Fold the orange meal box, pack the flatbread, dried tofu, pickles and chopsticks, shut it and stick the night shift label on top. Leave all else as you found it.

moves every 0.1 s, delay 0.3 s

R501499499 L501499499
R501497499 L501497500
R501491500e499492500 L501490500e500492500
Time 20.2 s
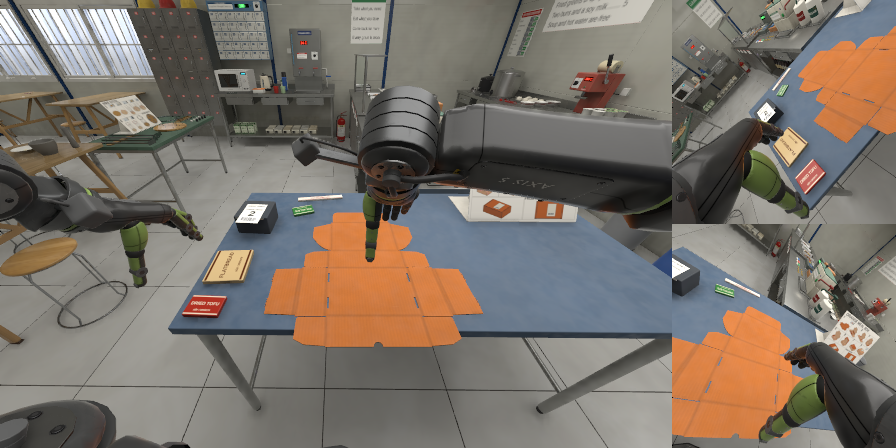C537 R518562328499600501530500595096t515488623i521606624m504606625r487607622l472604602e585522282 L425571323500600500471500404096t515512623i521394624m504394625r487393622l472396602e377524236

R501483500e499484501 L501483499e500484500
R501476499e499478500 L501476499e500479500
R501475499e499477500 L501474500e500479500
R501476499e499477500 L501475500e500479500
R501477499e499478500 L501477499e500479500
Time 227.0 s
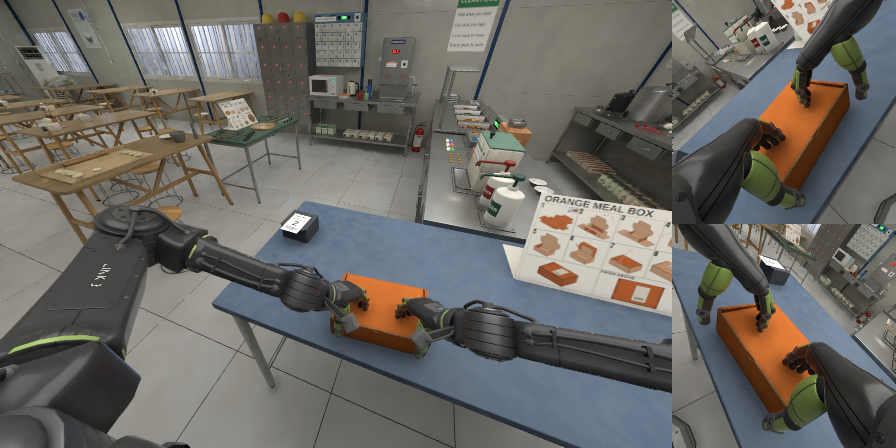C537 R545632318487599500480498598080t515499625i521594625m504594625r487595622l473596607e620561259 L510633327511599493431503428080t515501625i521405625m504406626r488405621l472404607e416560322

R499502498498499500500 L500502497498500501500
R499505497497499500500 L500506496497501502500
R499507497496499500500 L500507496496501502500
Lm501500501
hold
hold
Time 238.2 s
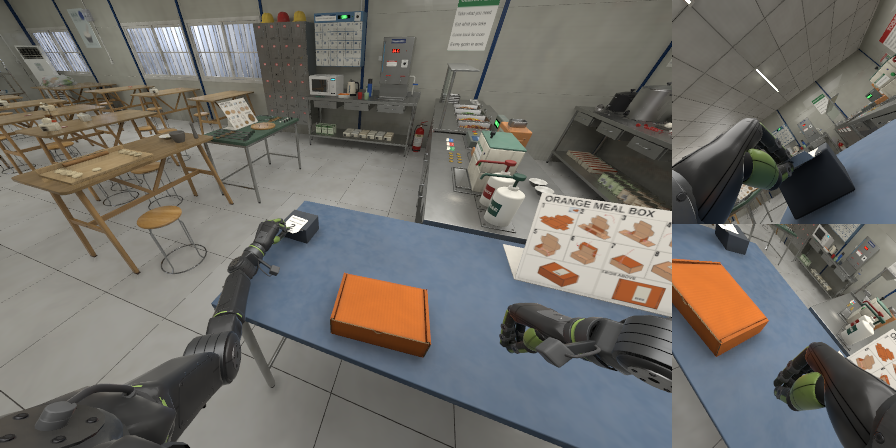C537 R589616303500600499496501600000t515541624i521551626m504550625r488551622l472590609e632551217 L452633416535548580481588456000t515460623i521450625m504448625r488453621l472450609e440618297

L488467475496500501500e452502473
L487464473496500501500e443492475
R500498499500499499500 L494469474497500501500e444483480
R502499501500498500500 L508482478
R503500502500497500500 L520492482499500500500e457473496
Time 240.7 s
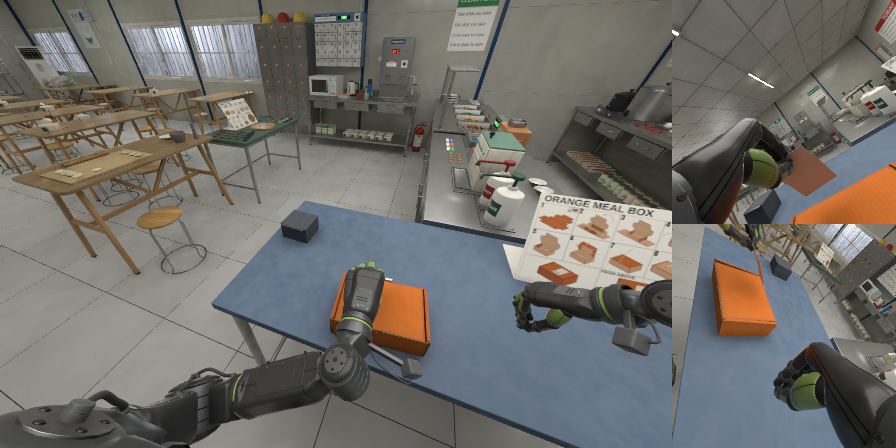C537 R604616313500600499448501585000t515541624i521551626m504550625r488551622l472590609e632551222 L526606335524558578483582445000t515458623i520447625m504448625r488453621l472450609e435627281

hold
L497499500
hold
hold
hold
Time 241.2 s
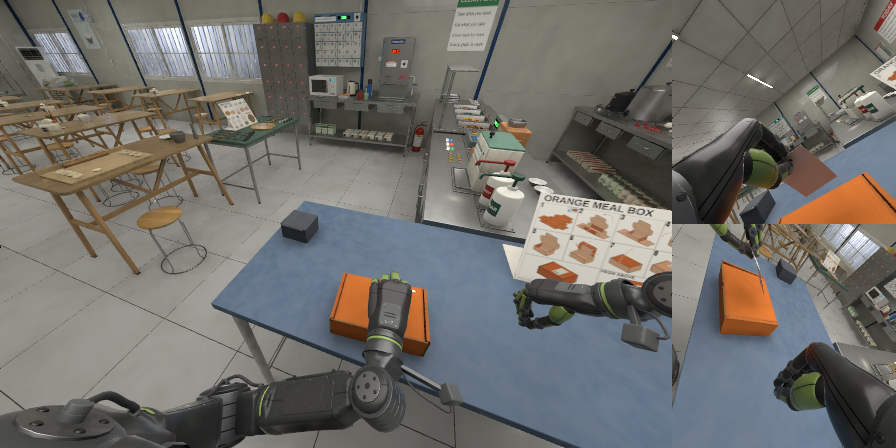C537 R605615315500600499443501582000t515541624i521551626m504550625r488551622l472590609e632551224 L534606328524558578483581444000t515458623i520447625m504448625r488453621l472450609e448629279

L499499500
R498499500
hold
hold
R497499501500499499500 L499499500t501491497i500509496l500501500
R485500509500495499500 L499503502501499500500t500494498i500507497m501503499r500499500
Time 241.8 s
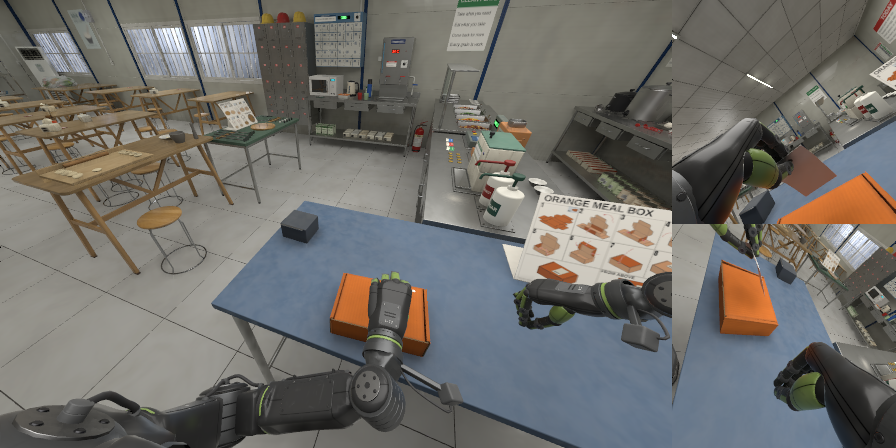C537 R606616315500600499443501582000t515541624i521551626m504550625r488551622l472590609e631551224 L534606328524558578483581444000t515458623i520447625m504448625r488453621l472450609e448629279

R471501517500491500500e495495529 L500507504502500499500t500495499i500506498
R465502522500489500500 L500510506502500499500t500496499m500502499
R465502523501489500500 L500510506502500499500t500497499i500505498r499499501
R465503522501488500500 L500509505502500499500m500501500
R466502521500488500500 L501509504502500499500t500497499i500504498
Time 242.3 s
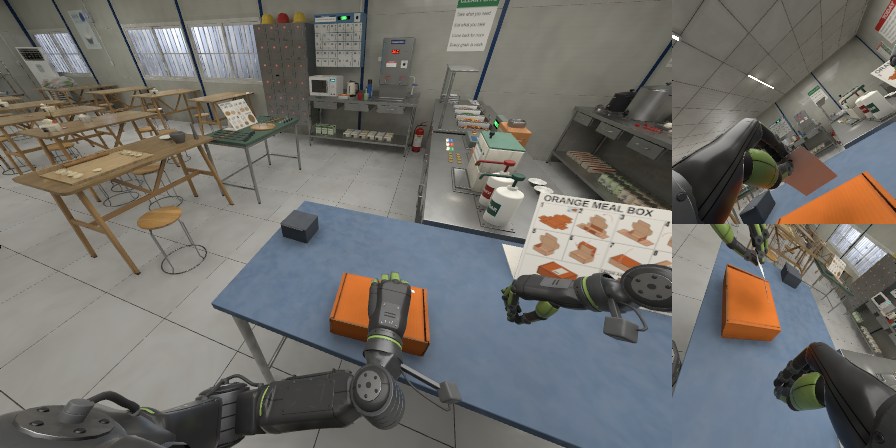C537 R599616319500600499437501578000t515541624i521551626m504550625r488551622l472590609e630550231 L534607329524557579483582446000t515459623i520448625m504448625r488452621l472451609e447629279

R466502521500489500500e485501535 L501509505502500499500i500503499
R466502522501489500500 L501509505502500499500m500502499r500501500
R466502522501489500500 L500509505502500500500
R466503521500490500500 L500510504502500500500t500497499
R468505515500494500500 L499512499499500500500
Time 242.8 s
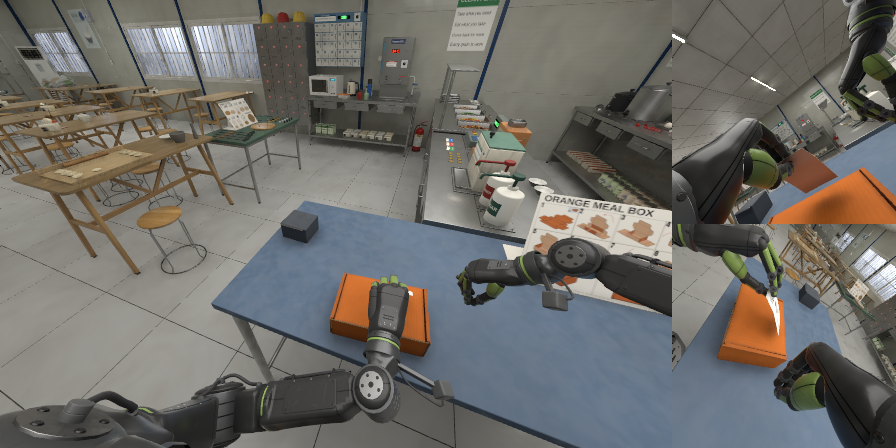C537 R581618331501600499422501562000t515541624i521551626m504550625r488551622l472590609e624551250 L535613332524554581485584449000t515460624i521448625m504447626r487451622l472451609e445629279

R471508509e486503518 L497516492495500501500
R476507505e488500514 L496517488492500502500
R482505503501500500500 L496516488490500503500
R490502501 L497514491489500503500
R496500500 L498510494489500503500
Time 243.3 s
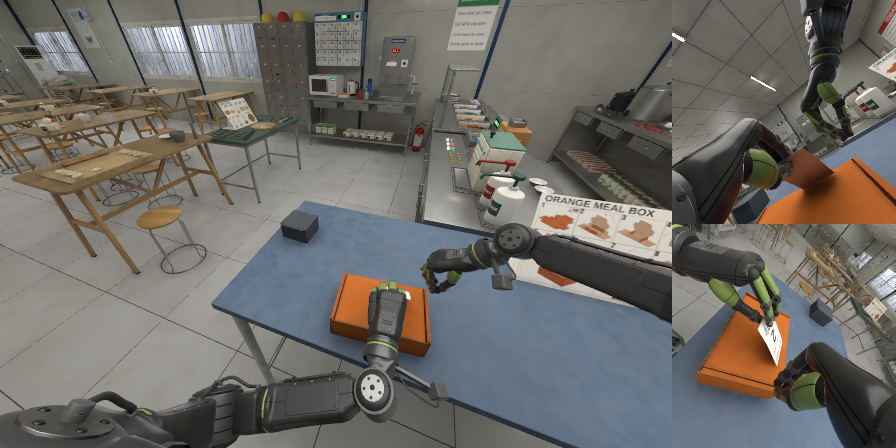C537 R564622341501600499414501551000t515541624i521551626m504550625r488551622l472590609e615554265 L535620332524555580484584448000t515460624i521448625m504448625r487452622l472451609e445629277

L499505496
L499501498498500501500
hold
hold
hold
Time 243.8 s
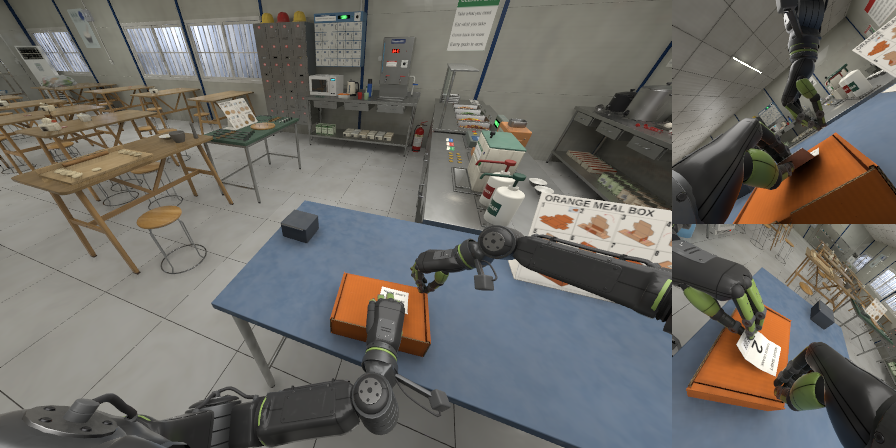C537 R559623343501600499414501551000t515541624i521551626m504550625r488551622l472590609e613554268 L534627328521569570481573434000t515460624i521448625m504448625r487452622l472451609e445630274

hold
hold
L499498500
hold
hold
Lt501497499i500502499r500501500
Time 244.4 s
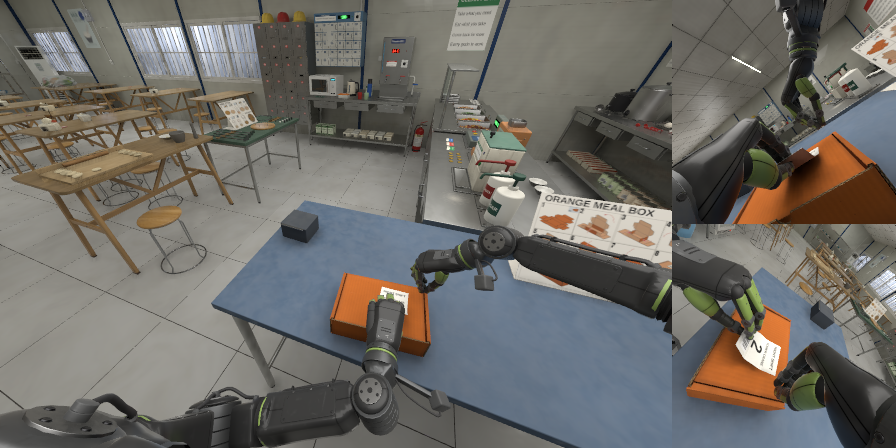C537 R559623343501600499414501551000t515541624i521551626m504550625r488551622l472590609e613554268 L534627328521569569480572434000t515460624i521448625m504448625r487452622l472451609e445630274

hold
L498497501502499499500
L496493506504496499500
L495495506503495499500
L497502501498497500500
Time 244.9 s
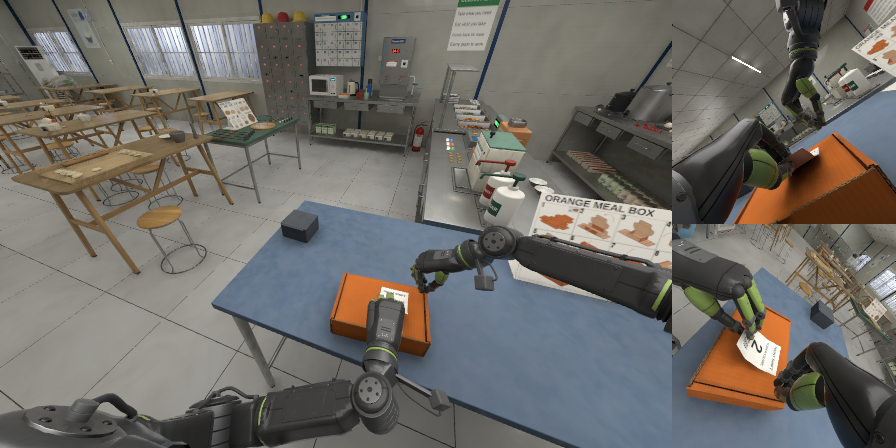C537 R559623343501600499414501551000t515541624i521551626m504550625r488551622l472590609e613554268 L534627328521569569480572434000t515460624i521448625m504448625r487452622l472451609e445630274

L498505498496499501500
L499502498
hold
hold
hold
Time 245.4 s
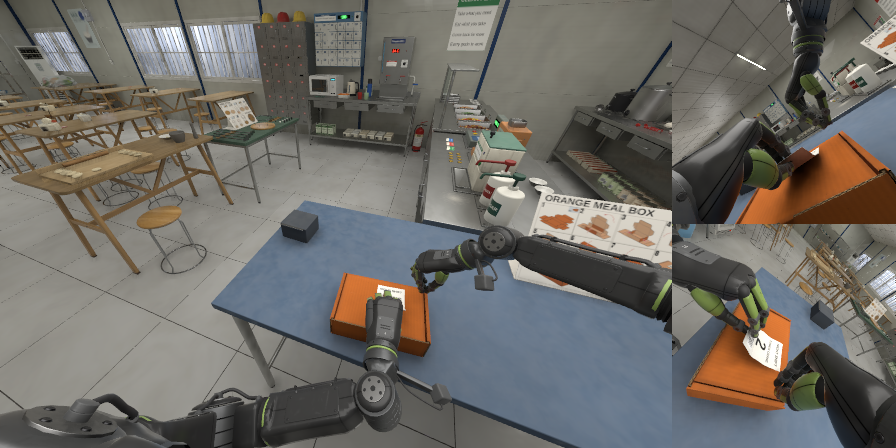C537 R559623343501600499414501551000t515541624i521551626m504550625r488551622l472590609e613554268 L533627330517569571484573433000t515460624i521448625m504448625r487453622l472451609e446631273

R478506505
R458513510
R453516512e472505526
R460514510e474504522
R476511505
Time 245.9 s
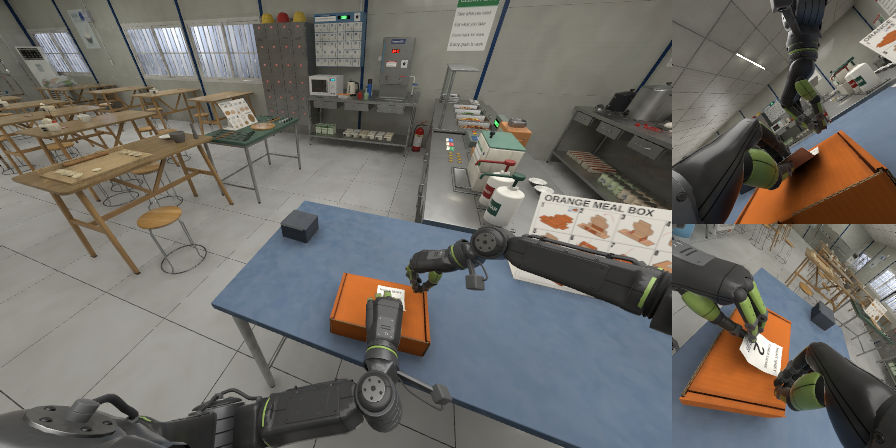C537 R553625344500600499414501551000t515541624i521551626m504550625r488551622l472590609e611554270 L533627330517569571484573433000t515460624i521448625m504448625r487453622l472451609e446631273

R492510500
R500509499
R501510498t500506498i499496498 Lt501498499
R500510498 L499499499499500500500t500499500i500501500m500501500
L499499500498500500500t500501500i500498500m500499500r500499500l500499500
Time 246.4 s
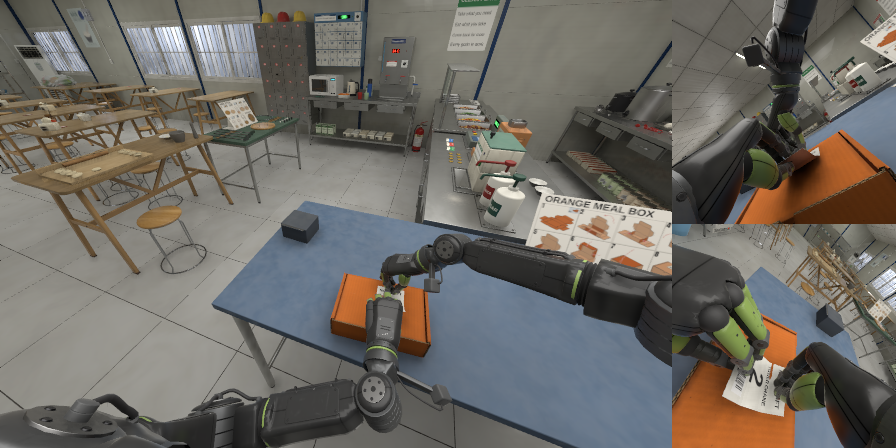C537 R540632348500600499414501551000t515541624i521551626m504550625r488551622l472590609e601558279 L533628330517569571484573433000t515461624i521448625m504448625r487453622l472451609e447631273

Ri500496499 Lt500502500i500496500m500497500r500496500l500496500
L499498498t500505500i500494500m500494500r500494500l499495500
L497498490t500510500i500490501m500489500r500487500l499482501
L495497481t500511500i500491501l500485500
L494494471498501500500t499509499r500492500l501491499e497504489
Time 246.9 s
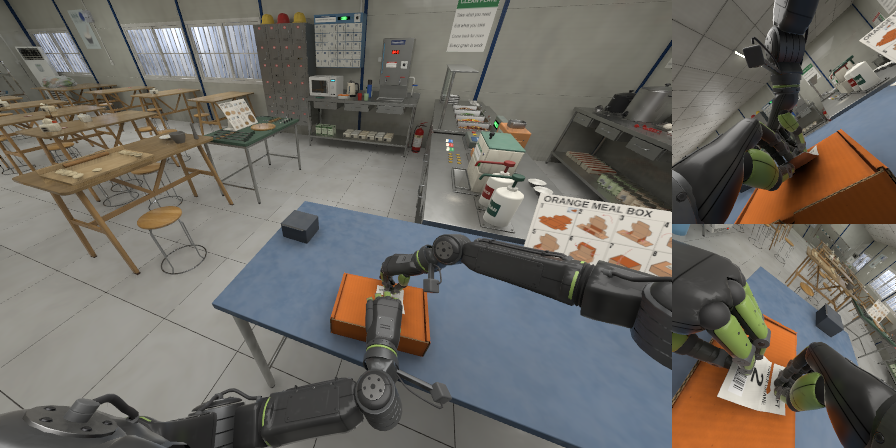C537 R540632349500600500414500551000t515541624i521551625m504549625r488551622l472590609e601559280 L533628330517570569484571432002t515463624i521446625m504446625r487450621l472449609e447631274

R502509498 L493490467495501501500r500494500l501497499
R503503497 L495481475490500502500
R502496496 L493474491486499503500t499500500l500499500
R499494492 L470478511491496502500
R496494488e504489498 L445486527500492501500t500498501
